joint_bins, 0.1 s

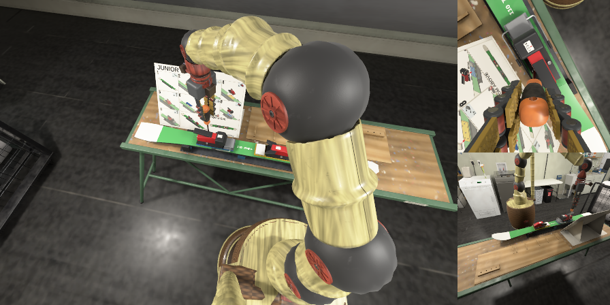R joints -36 13 24 83 0 59 157, 519 359 247, 1 1 -100, -86 52 0, 31. Torso joints 254. Base. Camera 39 204 867, 46 6 -89, 14 -99 0

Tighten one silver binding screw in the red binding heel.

128 127 128 128 128 129 122 42 128 128 128 128
